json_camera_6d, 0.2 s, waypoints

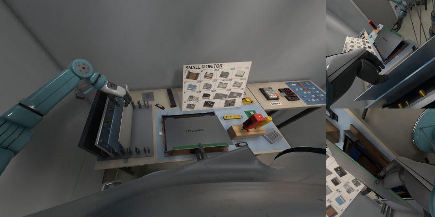R 202 208 626, -5 -84 53, 4 53 84, 0, tips 15 40 125, 21 52 126, 3 53 124. L -209 -21 579, -5 58 81, -100 4 -9, 20, tips 15 -29 124, 21 -64 125, 5 -64 126. Base. Head -16 54. Camera 715, 0 -58 -81
{"right": {"position": [0.202, 0.208, 0.626], "rotation": [0.998, -0.060, -0.007, 0.038, 0.533, 0.845], "gripper": 0.000, "thumb": [0.015, 0.040, 0.125], "index": [0.021, 0.052, 0.126], "middle": [0.003, 0.053, 0.124]}, "left": {"position": [-0.209, -0.021, 0.579], "rotation": [0.087, 0.811, -0.579, -0.995, 0.042, -0.089], "gripper": 0.020, "thumb": [0.015, -0.029, 0.124], "index": [0.021, -0.064, 0.125], "middle": [0.005, -0.064, 0.126]}, "base": [0.000, 0.000, 0.000], "head": [-0.272, 0.951]}

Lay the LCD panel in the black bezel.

{"right": {"position": [0.202, 0.214, 0.633], "rotation": [0.996, -0.085, 0.029, 0.020, 0.524, 0.851], "gripper": 0.001, "thumb": [0.020, 0.078, 0.103], "index": [0.019, 0.025, 0.111], "middle": [0.004, 0.043, 0.119]}, "left": {"position": [-0.209, -0.021, 0.579], "rotation": [0.086, 0.812, -0.577, -0.995, 0.044, -0.088], "gripper": 0.021, "thumb": [0.015, -0.029, 0.124], "index": [0.021, -0.065, 0.126], "middle": [0.005, -0.064, 0.126]}, "base": [0.000, 0.000, 0.000], "head": [-0.281, 0.947]}
